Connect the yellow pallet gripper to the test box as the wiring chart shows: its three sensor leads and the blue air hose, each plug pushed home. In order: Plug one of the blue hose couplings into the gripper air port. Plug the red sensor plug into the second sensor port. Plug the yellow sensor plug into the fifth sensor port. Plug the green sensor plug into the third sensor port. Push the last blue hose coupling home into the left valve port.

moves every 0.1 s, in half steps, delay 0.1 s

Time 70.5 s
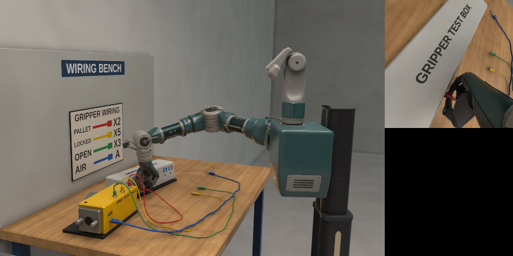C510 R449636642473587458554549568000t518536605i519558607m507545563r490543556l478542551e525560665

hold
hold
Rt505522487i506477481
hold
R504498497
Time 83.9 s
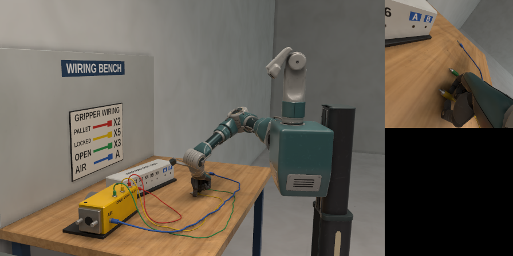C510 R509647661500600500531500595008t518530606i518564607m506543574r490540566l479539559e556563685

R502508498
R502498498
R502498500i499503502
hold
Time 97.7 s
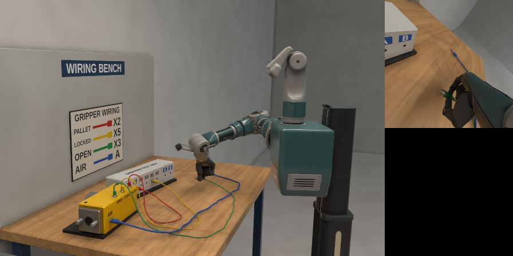C510 R511634676497600495535506594000t518536605i519557607m506544563r490542557l478541551e575566689

R426486433477512511500
R422490430475514511500
R424490429475512511500e433480483
R426490431475512511500e437480480
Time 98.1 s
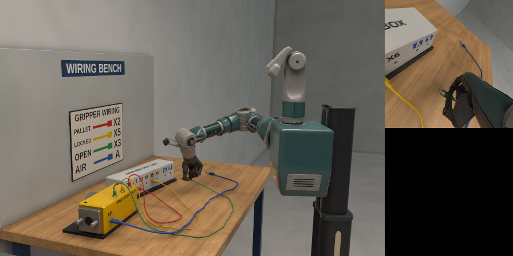C510 R493632661488597478542525587000t517536605i519557607m506545563r489542556l478542551e560561686

R424490431478512513500
R424492429476512513500
R426494429475512511500
R427504451481510511500
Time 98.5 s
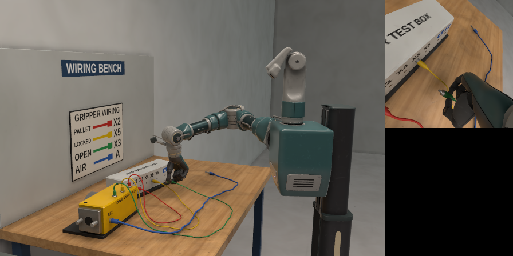C510 R476631646477590463547543577000t517536605i519557607m506545563r489542556l478542551e546559680

R427520480487506508500
R438526504493504505500
R452524517
R462516521
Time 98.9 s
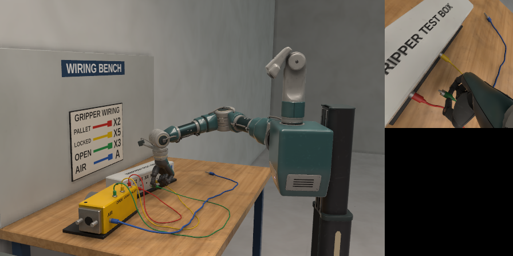C510 R462636645473587458548550572000t517536605i519557607m506545563r489542556l478542551e537562675

R468506518
R480498513
R495498505500500500500
hold
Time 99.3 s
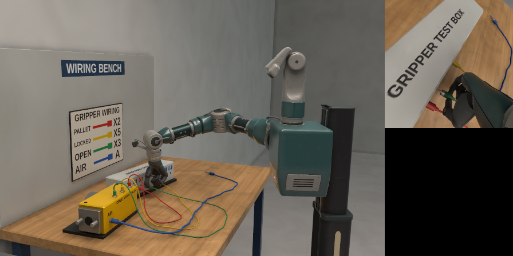C510 R457637648473587458548550572000t517536605i519557607m506545563r489542556l478542551e534562674

hold
R500498502500502500500
R499500506500504500500t504522486i505477482r500501500
R495500507498504498500
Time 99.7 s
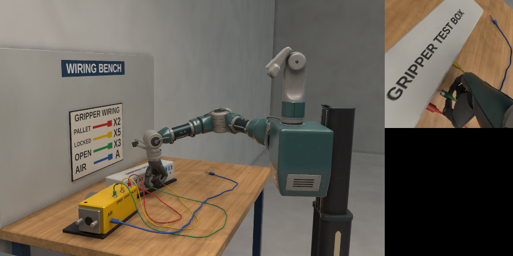C510 R456637649472587458550550571000t518536605i519557607m506545563r490543556l478542551e534562674

R491498505498504498500
R488498504500504498500
R488498504
R490498503
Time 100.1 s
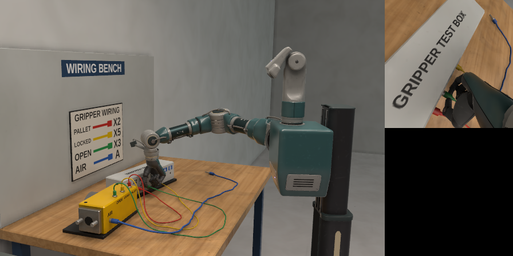C510 R454637650473587458552550570000t518536605i519557607m506545563r490543556l478542551e532563672

R490498503
R489496506
R487496506
R487496506e493494493
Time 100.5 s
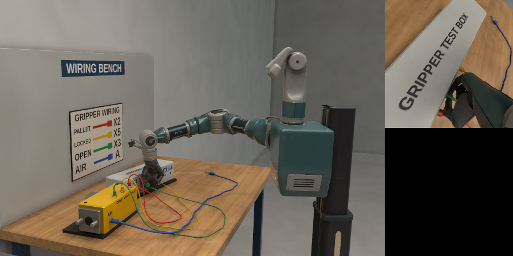C510 R452637651473587458552549570000t516536605i519557607m506545563r490543556l478542551e530563671

R485496506
R485496506
R488496504
hold
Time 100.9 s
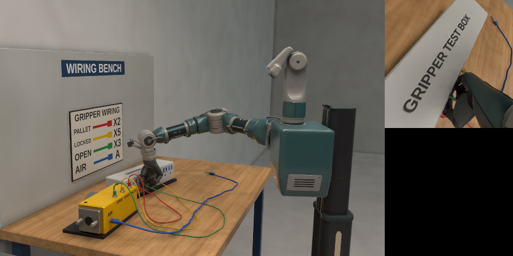C510 R451637652473587458552549570000t516536605i519558607m506545563r490543556l478542551e529562670

hold
R494496501
R498496498t504517491i504481487
R502498498t501506497i501493496
R503498496t500499500i500499500
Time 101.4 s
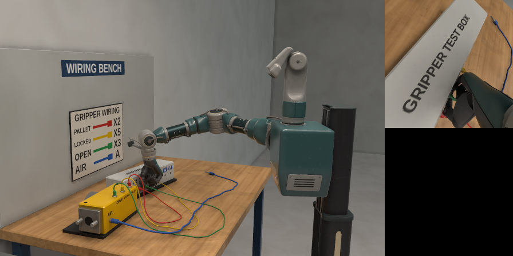C510 R452637652473587459552550569001t516536605i518558607m506545563r490543556l478542551e530562670

R505498495t500499500i500501500
Rt500498500i500501500
Rt500498500i500501499
Rt500495501i500505500m500500502r500499501l500499501
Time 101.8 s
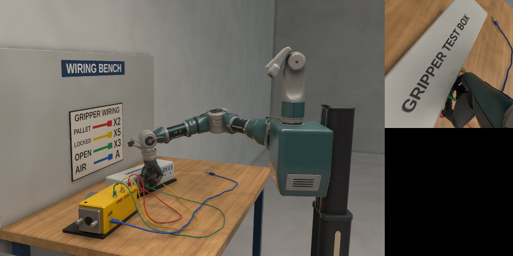C510 R452637652473587458552550570004t516534605i518560608m506545563r490543556l478542551e530562671

R503498496t500494502i499505500m500499506r500499502l501497503
Rt501496501i499505500m500498507r500498506l501498505
Rt501499500i499502500m500499507r500499504l501499503
Rm500500506r500499507l500501504
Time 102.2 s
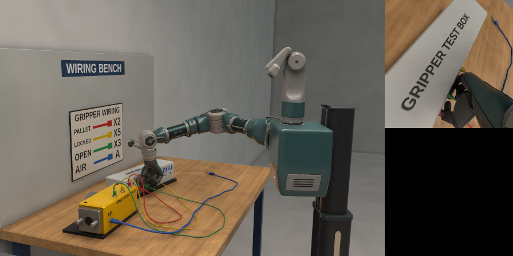C510 R452637651473587458552550570011t517528606i517566607m506543570r490541561l478540555e531562671

R504496499t500497500i500503500l501499504
R510484503t500496500l501499504
R519470508m500500501r500500502
R528462514
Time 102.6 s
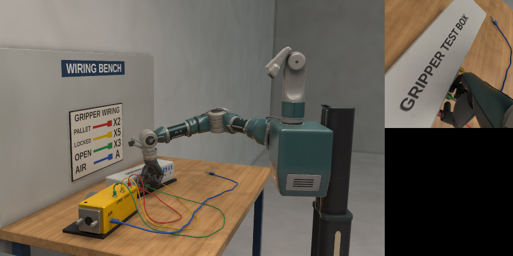C510 R453635652473587458552550570015t517526606i517568607m506544574r490540565l479539559e533561673

R533462520502500498500
R541472533505502495500
R551486550507502495500
R559496565509502493500
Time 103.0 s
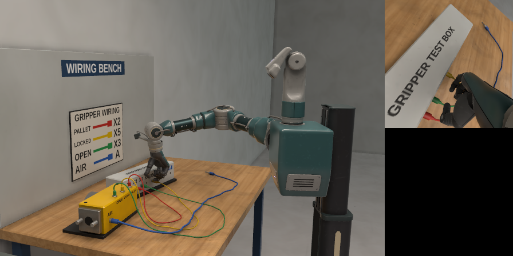C510 R463628660474589462553546571016t517525606i517569607m506543574r490540566l479539559e541559678

R566498572511504492500
R569500576511504490500
R569502576511504490500
R567502576511504490500
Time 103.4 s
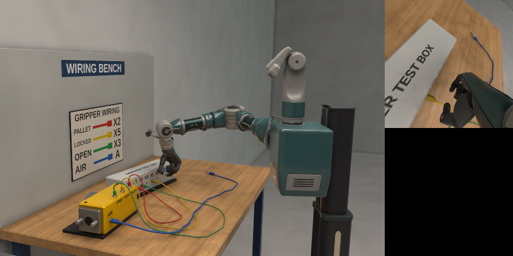C510 R475628675478592468558539572016t517525606i517569608m506543574r490540566l479539559e554561684

R567502576513504490500
R569502578513504492500
R569502576511504492500
R569500576511506490500
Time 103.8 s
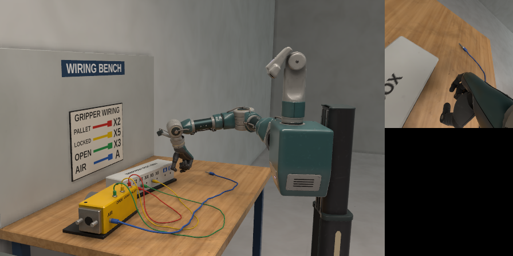C510 R490629692484596477562529573016t517525606i517569608m506543574r490540566l479539559e566563687

R567500576513506490500
R567502576513504492500
R569502576513504492500
R569502576513504490500
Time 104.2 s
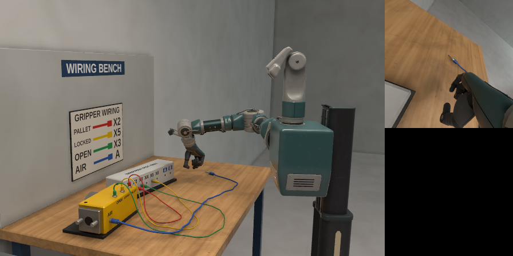C510 R505630710489598485566518573016t517525606i517569608m506543574r490540566l479539559e576566689

R569502576511504490500
R567502576511504490500
R567502576513504492500
R562504568513504492500
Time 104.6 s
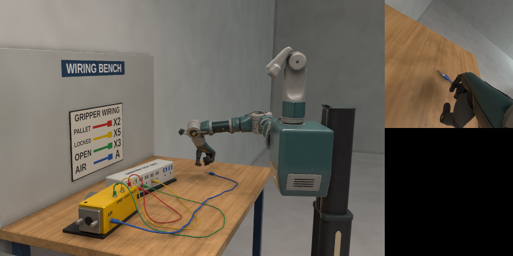C510 R520630727496600493569507572016t517525606i517569608m506543574r490540566l479539559e584567689

R554508559509504493500
R536524540507502495500
R519538520
R506542503
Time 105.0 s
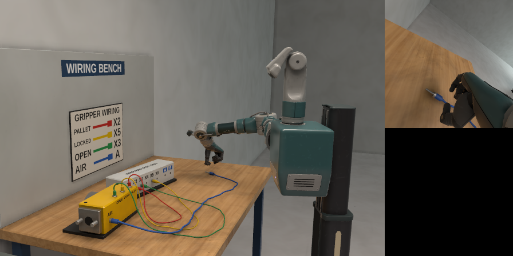C510 R530636739500600500570500571016t517525606i517569608m506543574r490540566l479539559e587568689

R504534497
R502518498
hold
hold
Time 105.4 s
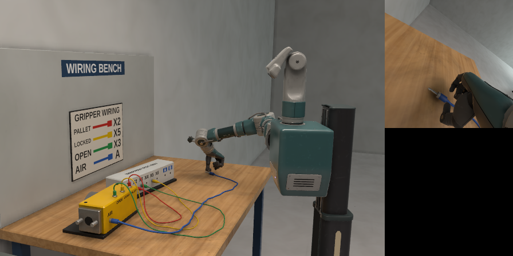C510 R530641739500600500570500571016t517525606i517569608m506543574r490540566l479539559e585568689

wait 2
R502500498
R502504498
R502508498
R500508498
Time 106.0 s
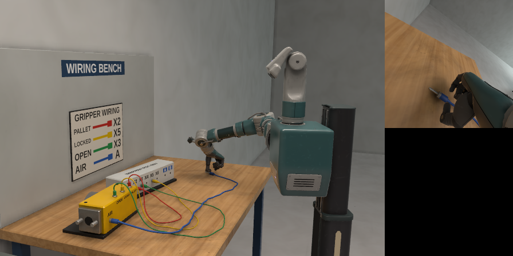C510 R530642740501600500570500571016t517525606i517569608m506543574r490540566l479539559e585568689

R500508498500502502500
R500510498
R500510500t500501500i500499500
R502508500t501507498i501494498m500500499r500500499l500500499
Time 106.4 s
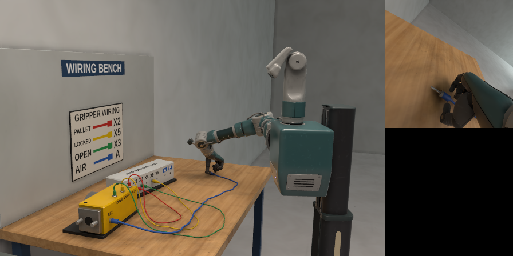C510 R530644740500600500571500570016t517525606i517569607m506543574r490540566l479539559e584568689

R502508498t500502500i500499500m500500501r500499500l500500501
R502510498t501507498i501493498m500500499r500500498l500500499
R502510498t499498501i499501501m500500501r500500501l500500501
R502508498t500498501
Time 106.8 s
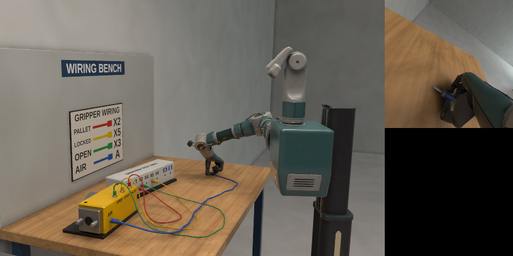C510 R530647740500600500571500570009t517530605i518564607m506543574r490540566l478539559e583568689

R501506496r500500501
R501508496
R502498498i500502501
hold
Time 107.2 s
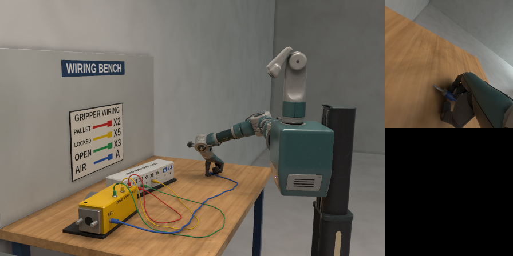C510 R530647740500600500571500570012t518527606i518566607m506543574r490540566l478539560e582568689

Ri500502502
hold
hold
Ri499501501
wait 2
R504498497t500501500i500500501
Rt500505500i500496500
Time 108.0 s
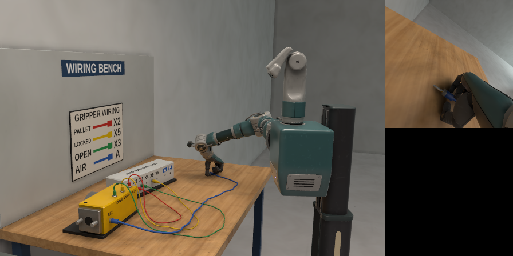C510 R530647740500600500571500571012t518527606i517566608m506543574r490540566l478539560e583568689

Ri501495500
Ri501495500
Rt500502500i501495500
Ri500495500
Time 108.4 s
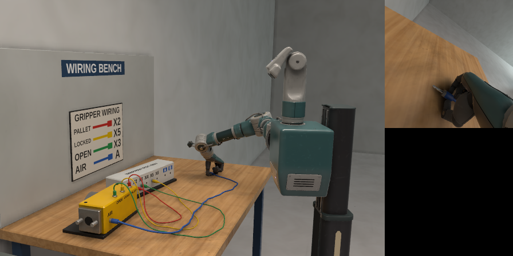C510 R530647740500600500571500570005t518532606i518561608m506543574r490540566l478539560e583568689

Rt500498499i500499499
Rt501510494i502490494m500500498r500500498l501501498
Rt502520489i504483488m500500497r500500497
Rt503525486i504479485m500500497l501501497
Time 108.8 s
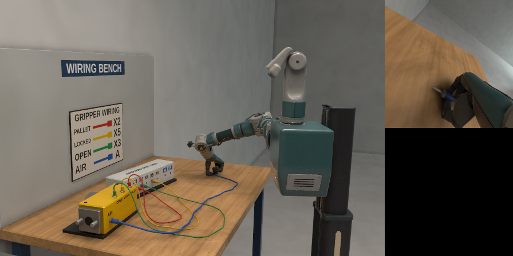C510 R530647740500600500571500570002t517534605i519558606m506543572r490540564l479540558e583568689

Rt503522487i504480486m500500497r500500497
Rt504524486i505478485m500500497r500500497l501500498
Rm500500497l500500498
Ri505477485m500500497r500500497l500500498
